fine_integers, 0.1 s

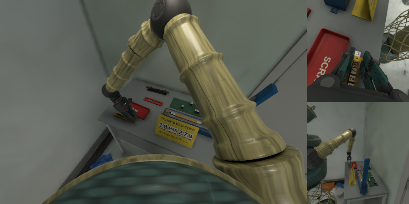R 583 120 56, -22 -45 -87, -90 44 0, 24. Base. Head -2 49. Camera 128 -3 731, 65 -3 -76, -4 -100 0
58269,11981,5596,14155,-22703,3779,2355,0,0,0,-402,8609

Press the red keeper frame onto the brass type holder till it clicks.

58287,11979,6576,14152,-22689,3757,2352,0,0,-1,-378,8597
